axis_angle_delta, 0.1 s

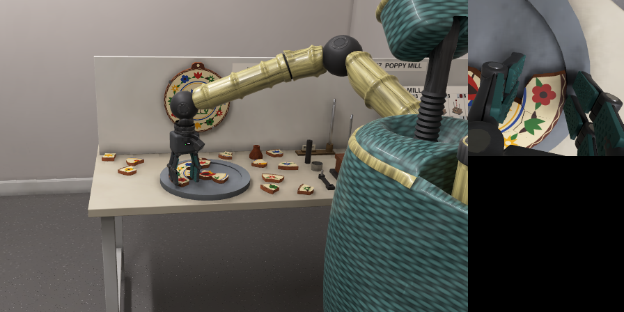R 821 85 46, -1 0 -100, 14 99 0, 57. Base. Camera -505 822 711, 76 -53 -36, -56 -83 4

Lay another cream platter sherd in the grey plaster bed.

position: -2.0 -3.4 1.0; rotation: 0.00 0.01 -1.00 5.1
base: 0.0 0.0 0.0
